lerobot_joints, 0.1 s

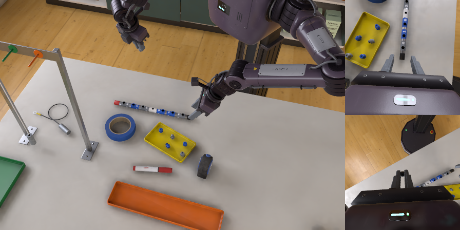R joints 135 23 -137 102 -70 50 -37, 429 -178 194, -31 -5 -95, -17 99 0, 10. L joints 101 59 -122 129 -38 -13 94, 414 108 52, 28 -42 -87, -83 -56 0, 46. Torso joints 731. Base. Camera 1029 683 1086, -41 -47 -78, -75 67 0
{"right_j1.pos": 135.2, "right_j2.pos": 23.3, "right_j3.pos": -137.0, "right_j4.pos": 101.7, "right_j5.pos": -69.7, "right_j6.pos": 50.2, "right_j7.pos": -36.8, "right_grip.pos": 9, "left_j1.pos": 101.5, "left_j2.pos": 59.4, "left_j3.pos": -122.4, "left_j4.pos": 129.0, "left_j5.pos": -38.2, "left_j6.pos": -13.1, "left_j7.pos": 93.9, "left_grip.pos": 41, "t1.pos": 730.5, "forward.pos": 0.0, "left.pos": 0.0, "turn_left.pos": 0.0}

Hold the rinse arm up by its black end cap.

{"right_j1.pos": 135.3, "right_j2.pos": 23.2, "right_j3.pos": -137.0, "right_j4.pos": 101.7, "right_j5.pos": -69.7, "right_j6.pos": 50.2, "right_j7.pos": -36.8, "right_grip.pos": 0, "left_j1.pos": 100.9, "left_j2.pos": 59.4, "left_j3.pos": -122.5, "left_j4.pos": 128.8, "left_j5.pos": -37.7, "left_j6.pos": -13.4, "left_j7.pos": 93.4, "left_grip.pos": 41, "t1.pos": 730.5, "forward.pos": 0.1, "left.pos": 0.0, "turn_left.pos": 0.0}
